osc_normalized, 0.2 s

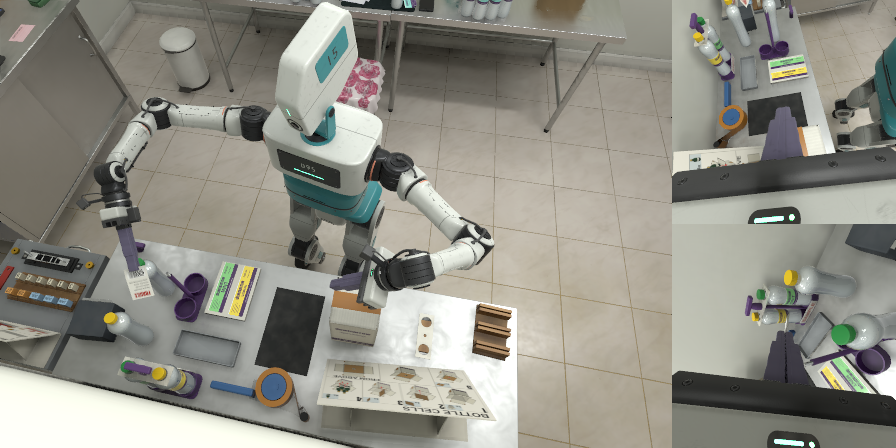R 604 -317 294, 66 51 -55, -46 -31 -84, 0. L 451 229 366, 12 -65 -75, -98 -18 1, 0. Base. Camera 759 391 1315, -43 -22 -88, -41 91 -2

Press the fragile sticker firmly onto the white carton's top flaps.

[-0.089, 0.276, 0.114, 0.011, 0.008, 0.112, 1.00, -0.101, 0.236, -0.125, -0.035, -0.001, -0.181, 1.00, 0.000, 0.000, 0.000]
